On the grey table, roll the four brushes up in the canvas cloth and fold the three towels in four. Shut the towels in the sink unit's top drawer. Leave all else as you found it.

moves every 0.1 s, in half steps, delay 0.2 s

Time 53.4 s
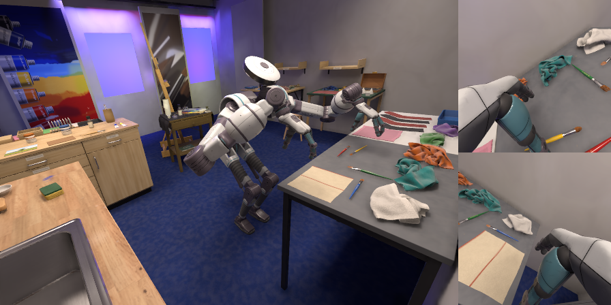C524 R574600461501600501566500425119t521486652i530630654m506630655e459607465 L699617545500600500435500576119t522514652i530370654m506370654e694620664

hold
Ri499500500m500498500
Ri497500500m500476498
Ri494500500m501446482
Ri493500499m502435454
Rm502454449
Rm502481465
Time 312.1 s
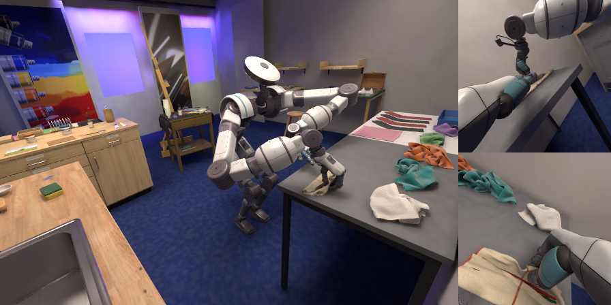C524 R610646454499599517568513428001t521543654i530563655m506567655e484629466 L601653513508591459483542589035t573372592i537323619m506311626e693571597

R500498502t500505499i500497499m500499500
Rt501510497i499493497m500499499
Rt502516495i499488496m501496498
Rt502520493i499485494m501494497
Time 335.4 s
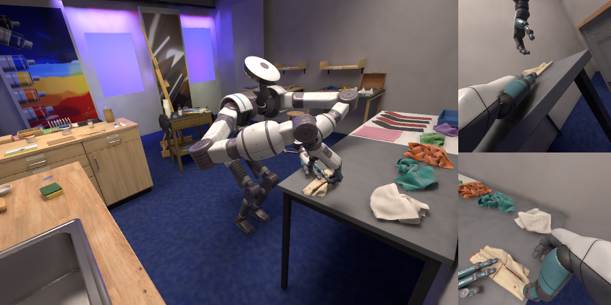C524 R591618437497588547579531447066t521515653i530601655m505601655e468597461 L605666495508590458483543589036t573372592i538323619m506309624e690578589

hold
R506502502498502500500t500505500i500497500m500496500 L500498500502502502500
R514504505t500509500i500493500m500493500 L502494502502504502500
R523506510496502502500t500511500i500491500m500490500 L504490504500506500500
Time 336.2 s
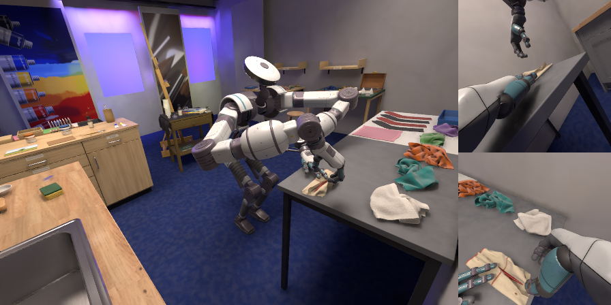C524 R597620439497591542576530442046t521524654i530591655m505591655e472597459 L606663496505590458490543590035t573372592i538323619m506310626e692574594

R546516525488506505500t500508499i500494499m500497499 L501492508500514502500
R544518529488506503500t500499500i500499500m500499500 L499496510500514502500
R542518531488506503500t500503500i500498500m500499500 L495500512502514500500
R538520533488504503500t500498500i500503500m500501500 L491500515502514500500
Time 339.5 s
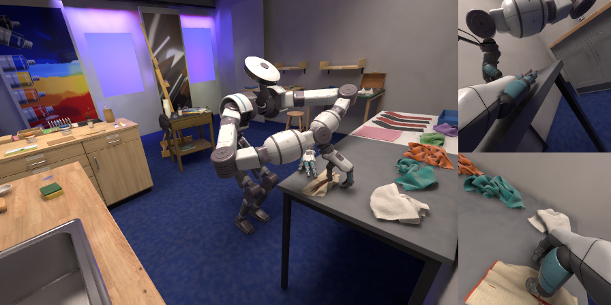C524 R621646460498598517568514428038t521528653i530587654m505587654e490608458 L602666503493590458515543589035t573372592i538323619m506310625e696574605

Rt500503500i500496500m500496500
R498500502t500503500i500496500m500496500
Rt500503500i500496500m500495500
R498500502t500503500i500496500m500495500
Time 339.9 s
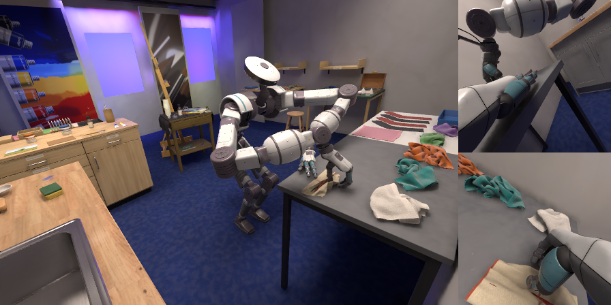C524 R621646461498598517568514428027t522533653i530581654m505581654e489608458 L602666503493590458515543589035t573372592i538323619m506310625e696574605

R498500502t500503500i500496500m500495500
R498500502t500504500i500496500m500495500
R498500502t500504500i500496500m500495500
Rt500504500i500496500m500495500
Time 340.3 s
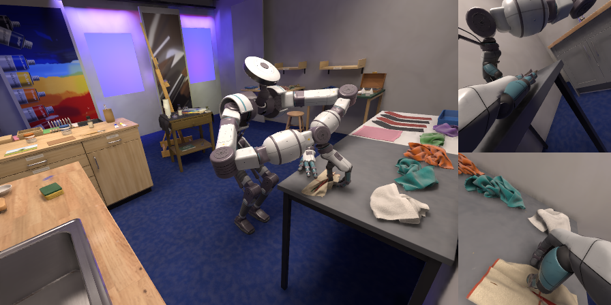C524 R621646461498598517568514428018t522537653i530576654m506575654e489608458 L602666503493590458515543589035t573372592i538323619m506310625e696574605

R500500502t500504500i500495500m500495500
R500498504t499504500i500495500m500495500
R498498504t499504500i500495500m500495500
Rt500504500i500495500m500495500
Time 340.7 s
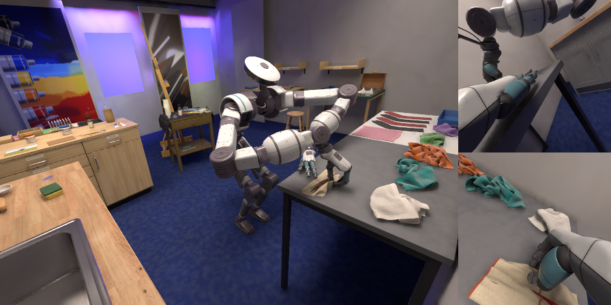C524 R620646462498598517568514428007t522542653i530570655m506568654e489608458 L602666503493590458515543589035t573372592i538323619m506310625e696574605

R498500502t500504500i500495500m500495500
Rt500504500i500495500m500495500
R498500502t500504500i500494499
R498500502t500505500
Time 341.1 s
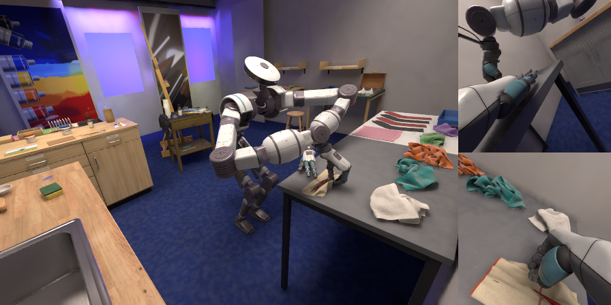C524 R620645462498598517568514428000t521547653i530565655m505562655e488608458 L602666503493590458515543589035t573372592i538323619m506310625e696574605

R498500502t500506500i500496499
R498500502t501505498i500496498m500498499
Rt501512496i499490497m501496498
Rt502518494i499487495m501494497
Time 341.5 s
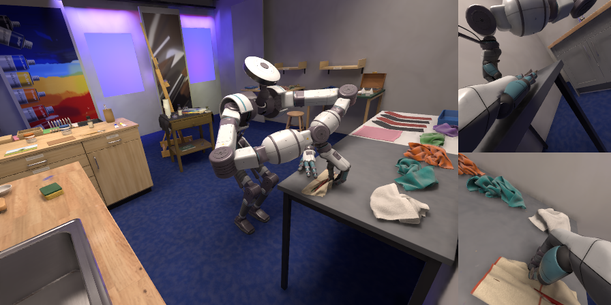C524 R620645463498598517568514428000t521547654i530564655m505561655e488608458 L602666503493590458515543589035t573372592i538323619m506310625e696574605

Rt502520493i499486495m501494497
hold
hold
R500498502
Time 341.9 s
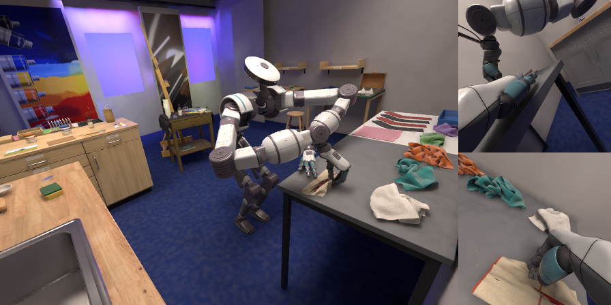C524 R619645463498598517568514428000t521548654i531562655m506561655e488608458 L602666503493590458515543589035t573372592i538323619m506310625e696574605

R500496502
R498492502
R498488502
R496486504
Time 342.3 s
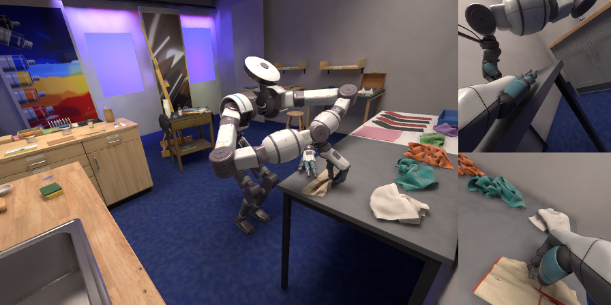C524 R619645463498598517568514428000t521548654i531561655m506561655e488608458 L602666503493590458515543589035t573372592i538323619m506310625e696574605

R495486508
R493486510
R493486510
R491486509
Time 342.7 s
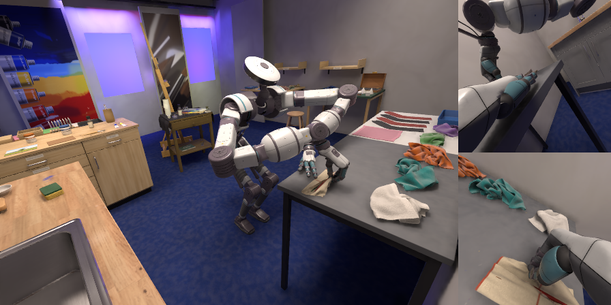C524 R618642464498598517568514428000t521548654i531561655m506561655e488607458 L602666503493590458515543589035t573372592i538323619m506310625e696574605

R491488511
R491490509
R491494509e492490499
R494496506
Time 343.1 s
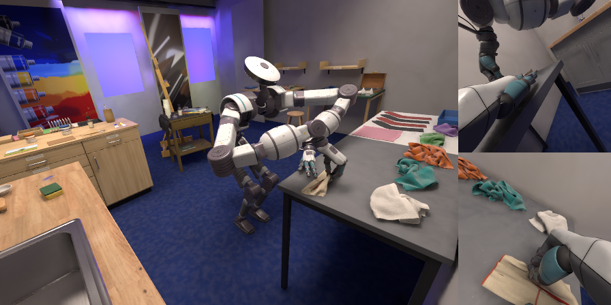C524 R616639467498598517568514428000t521548654i531561655m506561655e486606458 L602666503493590458515543589035t573372592i538323619m506310625e696574605

R496498504
R498500502
hold
hold
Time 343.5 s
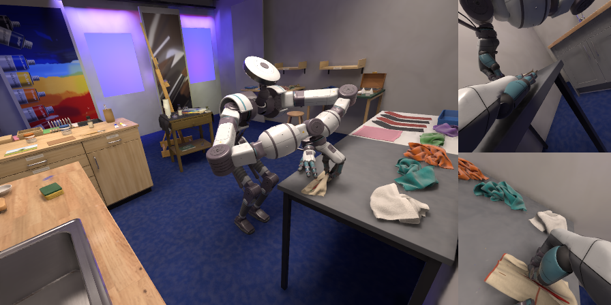C524 R615639468498598517568514428000t521548654i531561655m506561655e485605458 L602666503493590458515543589035t573372592i538323619m506310625e696573605

R500498500
R498498502
R498496504
R496496506
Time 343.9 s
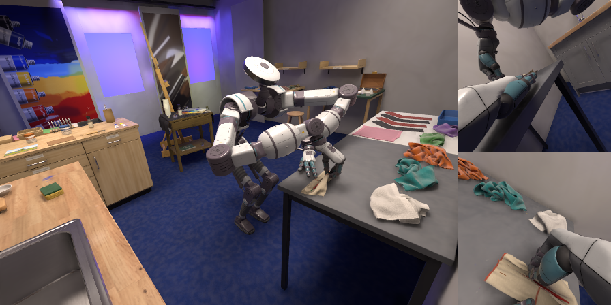C524 R615638468498598517568514428000t521548654i531561655m506561655e485604458 L602666503493590458515543589035t573372592i538323619m506310625e696574605

R493494508
R491496509
R491498511
R491500511
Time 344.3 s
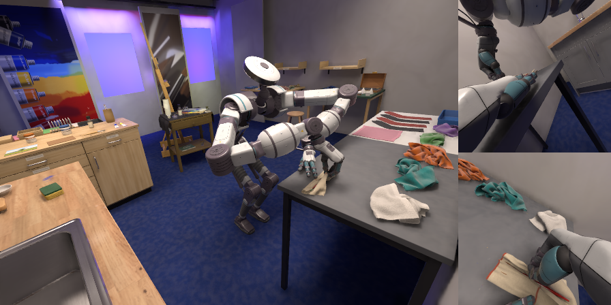C524 R614637469498598517568514428000t521548654i531561655m506561655e484604458 L602666503493590458515543589035t573372592i538323619m506310625e696574605

R491500509
R493500508
R496500506
R498500504
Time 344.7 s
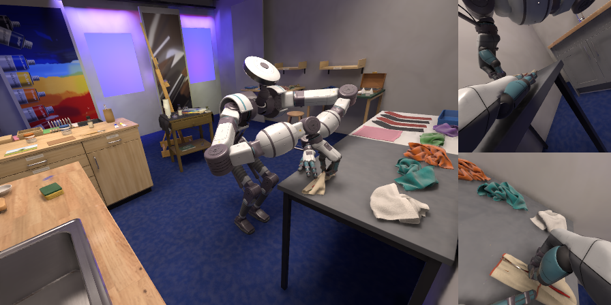C524 R612637471498598517568514428000t521548654i531561655m506561655e483604458 L602666503493590458515543589035t573372592i538323619m506310625e696574605

R498500502
hold
hold
hold
R502500498
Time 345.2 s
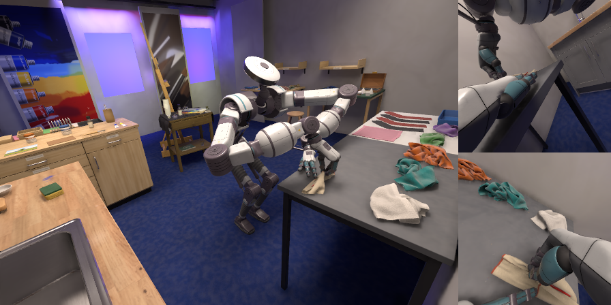C524 R612637472498598517568514428000t521548654i531561655m506561655e483604458 L602666503493590458515543589035t573372592i538323619m507310625e696574605

R504502496
R507504492
R509506489
R509508489
R509508491
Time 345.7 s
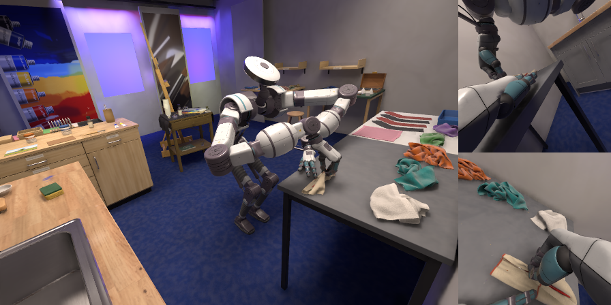C524 R613638470498598517568514428000t521548654i531561655m506561655e484605458 L602666503493590458515543589035t573372592i538323619m506310625e696574605

R509506493
R506504494
hold
R500500498
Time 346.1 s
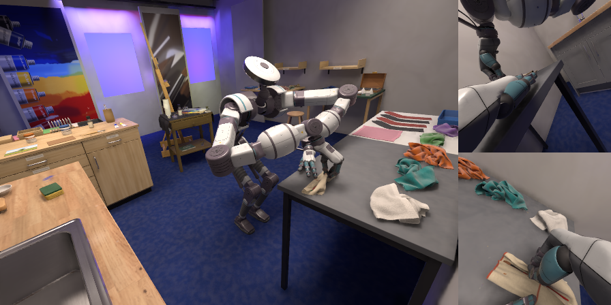C524 R614639469498598517568514428000t521548654i531561655m506561655e485605458 L602666503493590458515543589035t573372592i538323619m506310625e696574605

hold
hold
hold
L498502498500498500500
R502500498 L498502496500496500500
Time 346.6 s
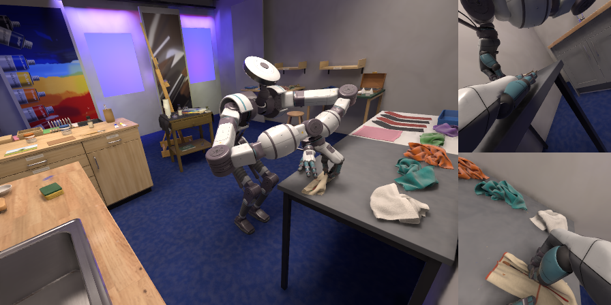C524 R615639468498598517568514428000t521548654i531561655m506561655e485605458 L602666503493590458515543589035t573372592i538323619m506310625e696574605

L498500496502494500500
R502502498 L498500494502492500500
R502502496 L496500494502492500500
L496502494502492500500
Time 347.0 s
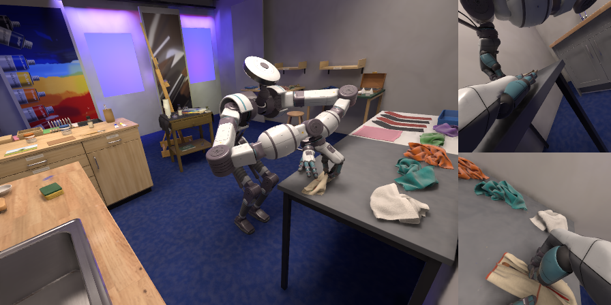C524 R615639468498598517568514428000t521548654i531561655m506561655e485605458 L602666502495590458511543590036t573372592i538323619m507309624e696574603

R502500496 L496502494502492500500
R502500496 L496502494500492500500
R504500496 L496500494500490500500
R504500496 L497500492500490500500e492500477
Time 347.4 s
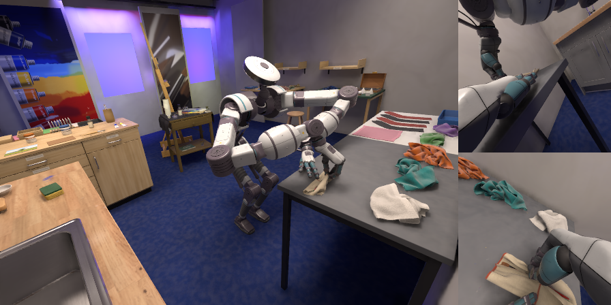C524 R615639468498598517568514428000t521548654i531561655m506561655e485606458 L602666501497590457506543590036t573372592i538323619m506309624e694576600

R502500496 L497500492502492500500
R502500496 L497500492502492498500
R502502496 L499500492500492498500
R504502496 L499500490500492500500
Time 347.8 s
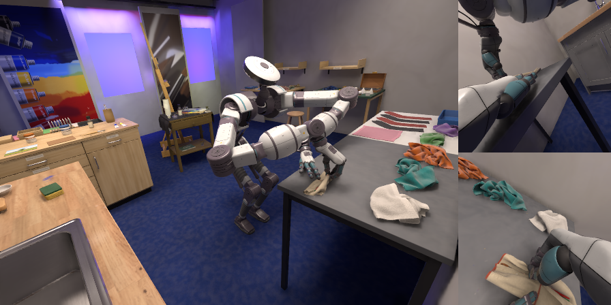C524 R616639467498598517568514428000t521548654i531561655m506561655e486606458 L601665499500591458500542591035t573372592i538323619m506310625e693576596

L499500490500492500500
R502500498 L497500492502492500500
L496500494500494500500
R502500498 L500500494500494500500
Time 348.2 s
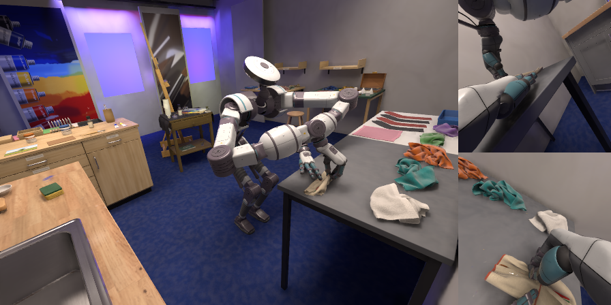C524 R617640466498598517568514428000t521548654i531561655m506561655e486606458 L601665497502591458495542590035t573372592i538323619m506310625e691578593

L500500496
hold
hold
hold
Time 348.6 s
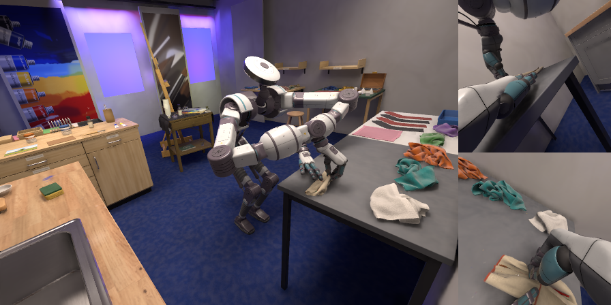C524 R617640466498598517568514428000t521548654i531561655m506561655e487606458 L601665497503590457493543590035t573372592i538323619m506310625e691578591

hold
R500500498
R502500496 L500500498
R504500494 L500500496500498500500
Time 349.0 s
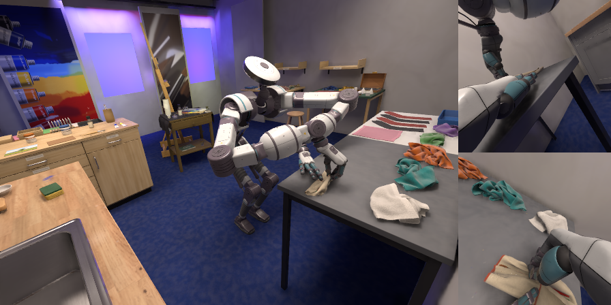C524 R617640466498598517568514428000t521548654i531561655m506561655e487606458 L601665497503590457493543590035t573372592i538323619m506310625e691578591

R507502492 L502500496
R509504491 L502502496500496500500
R511504489e506496498 L502500494e495494490
R511504489 L501500492502496500500e495492488
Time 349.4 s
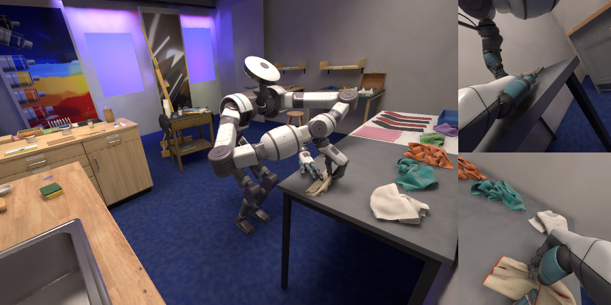C524 R618640464498598517568514428000t521548654i531561655m506561655e488606458 L601665496504590457491543590035t573372592i538323619m506310625e691579591

R509506489 L501500492e495496490
R509508489 L500502494500496500500e497502492
R509508489 L502502494e496502494
R509508491 L502500494500498500500
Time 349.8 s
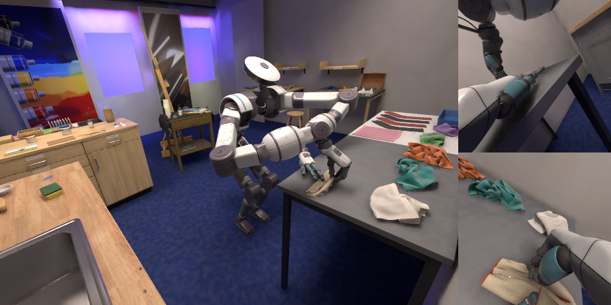C524 R620641462498598517568514429000t521548654i531561655m506561655e489606458 L601665495505591458490542590035t573372592i538323619m506310625e690578589

R507512492 L500500494502498500500
R505510492 L500500494502496500500
R504510494
R504506496 L500502496500498500500
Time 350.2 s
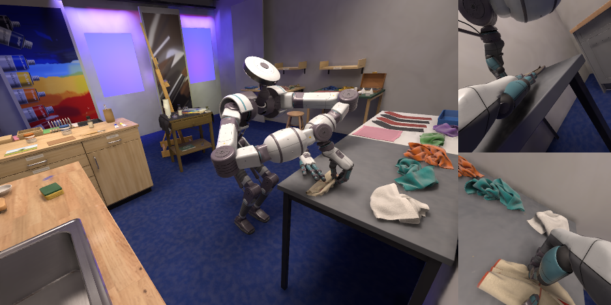C524 R622643460498598517568514428000t521548654i531561655m506561655e490607458 L601665493506591458488543590035t573372592i538323619m506310625e689578588

R502504498
hold
hold
hold
